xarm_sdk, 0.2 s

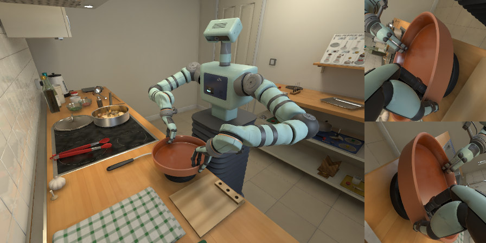R 464 85 995, 31 -1 -95, 5 100 1, 2, tips 13 34 104, 17 48 105, 3 48 104. L 475 318 995, 31 -2 -95, 6 100 0, 2, tips 13 -30 104, 18 -44 106, 4 -45 105. Base. Camera 815 694 1437, -52 -73 -44, -81 58 -1
right.set_servo_cartesian([463.9, 84.7, 995.3, 179.6, 18.3, 176.8])
right.set_gripper_position(19)
right.move_thumb(12.9, 33.6, 104.3)
right.move_index(17.5, 48.4, 105.3)
right.move_middle(3.5, 47.6, 104.5)
left.set_servo_cartesian([475.0, 317.9, 995.1, -179.8, 17.9, 176.8])
left.set_gripper_position(21)
left.move_thumb(13.2, -29.9, 104.4)
left.move_index(18.2, -44.1, 106.0)
left.move_middle(3.5, -44.9, 104.6)
base.move(0.0, 0.0, 0.0)

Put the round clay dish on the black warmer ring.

right.set_servo_cartesian([465.2, 83.8, 992.6, 180.0, 18.1, 176.8])
right.set_gripper_position(39)
right.move_thumb(13.0, 32.6, 104.3)
right.move_index(17.0, 48.7, 105.1)
right.move_middle(3.5, 49.6, 104.5)
left.set_servo_cartesian([476.2, 319.0, 994.2, -179.9, 17.8, 176.8])
left.set_gripper_position(44)
left.move_thumb(13.2, -28.9, 104.4)
left.move_index(18.2, -46.1, 106.0)
left.move_middle(2.5, -46.9, 104.6)
base.move(0.0, -0.1, 0.0)
